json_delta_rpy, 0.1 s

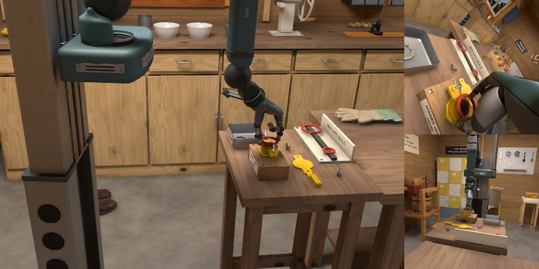R 500 116 103, 9 -16 -98, 88 47 0, 33, tips 15 13 124, 15 77 125, 6 44 72. Base. Camera 309 -1074 667, -1 91 -42, 100 2 3

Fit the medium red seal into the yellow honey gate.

{"arm": {"position": {"x": 0.4, "y": -0.2, "z": -3.1}, "grip": 0.32}}
